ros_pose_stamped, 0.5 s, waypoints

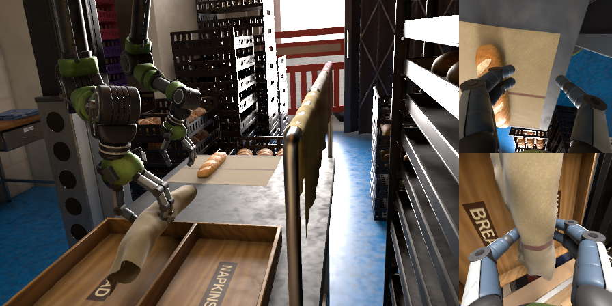R 338 -429 131, 45 1 -89, 89 3 45, 48, tips 0 -31 144, 12 34 147, -12 33 146. L 144 144 54, 6 1 -100, -100 0 -6, 66, tips 0 42 146, 12 -41 146, -12 -41 147. Base. Camera 717 -1063 470, -29 91 -29, 96 28 -8
right_pose: {position: {x: 0.3384, y: -0.4289, z: 0.1311}, orientation: {x: 0.677, y: 0.699, z: 0.166, w: 0.161}}
right_gripper: {position: 0.0481}
right_thumb: {thumb_x: 0.0000, thumb_y: -0.0315, thumb_z: 0.1444}
right_index: {index_x: 0.0115, index_y: 0.0339, index_z: 0.1467}
right_middle: {middle_x: -0.0115, middle_y: 0.0335, middle_z: 0.1465}
left_pose: {position: {x: 0.1438, y: 0.1439, z: 0.0544}, orientation: {x: -0.706, y: 0.707, z: -0.020, w: 0.024}}
left_gripper: {position: 0.0657}
left_thumb: {thumb_x: 0.0000, thumb_y: 0.0422, thumb_z: 0.1456}
left_index: {index_x: 0.0115, index_y: -0.0406, index_z: 0.1463}
left_middle: {middle_x: -0.0115, middle_y: -0.0408, middle_z: 0.1468}
base: {forward: 0.0000, left: 0.0000, turn_left: 0.000}

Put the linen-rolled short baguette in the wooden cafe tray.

right_pose: {position: {x: 0.3150, y: -0.4624, z: 0.1285}, orientation: {x: 0.677, y: 0.701, z: 0.160, w: 0.157}}
right_gripper: {position: 0.0331}
right_thumb: {thumb_x: 0.0000, thumb_y: -0.0135, thumb_z: 0.1404}
right_index: {index_x: 0.0115, index_y: 0.0163, index_z: 0.1429}
right_middle: {middle_x: -0.0115, middle_y: 0.0169, middle_z: 0.1434}
left_pose: {position: {x: 0.1437, y: 0.1440, z: 0.0543}, orientation: {x: -0.706, y: 0.707, z: -0.021, w: 0.024}}
left_gripper: {position: 0.0659}
left_thumb: {thumb_x: 0.0000, thumb_y: 0.0424, thumb_z: 0.1456}
left_index: {index_x: 0.0115, index_y: -0.0409, index_z: 0.1464}
left_middle: {middle_x: -0.0115, middle_y: -0.0406, middle_z: 0.1468}
base: {forward: 0.0001, left: 0.0000, turn_left: 0.000}
